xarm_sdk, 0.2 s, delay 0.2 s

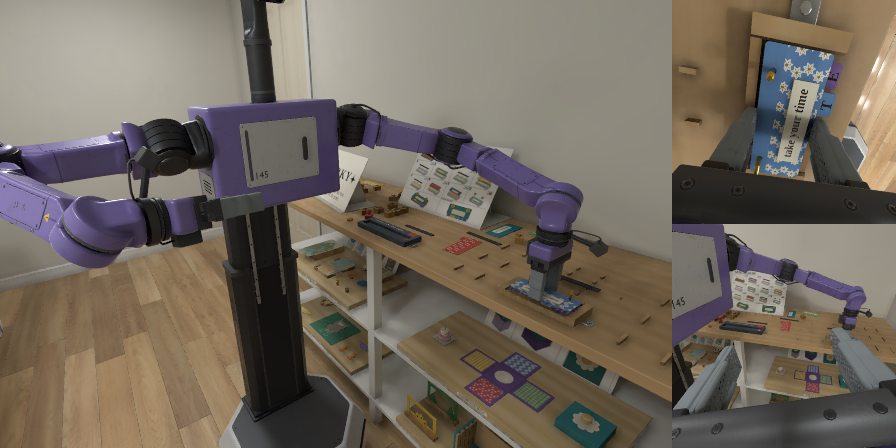R 371 -202 327, -18 98 -7, 95 19 23, 94. L 584 414 37, -1 0 -100, -1 -100 0, 55. Base. Camera 954 -390 505, -79 51 -35, 56 83 -5
right.set_servo_cartesian([371.4, -202.3, 327.1, 106.9, -76.1, 173.9])
right.set_gripper_position(850)
left.set_servo_cartesian([584.3, 414.4, 36.6, -179.9, 0.3, -0.3])
left.set_gripper_position(496)
base.move(0.0, 0.0, 0.0)

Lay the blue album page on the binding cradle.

right.set_servo_cartesian([371.6, -202.3, 327.0, 106.8, -76.1, 174.0])
left.set_servo_cartesian([584.4, 414.4, 32.3, -179.8, 0.3, -0.3])
left.set_gripper_position(406)
base.move(0.2, 0.0, 0.0)
